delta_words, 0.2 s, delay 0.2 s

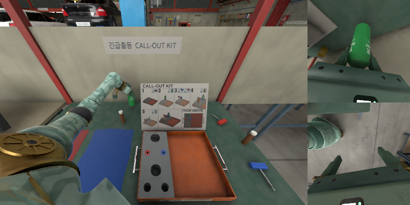R 525 311 -113, 0 100 0, 98 0 20, 110. L -166 446 659, 38 84 38, -71 0 71, 49. Base. Head 35 38. Camera 559, 0 62 79, 100 0 0

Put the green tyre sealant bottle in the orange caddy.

R right 0 L right 20 up 37 near 84 cw 12 close 10 B500500500
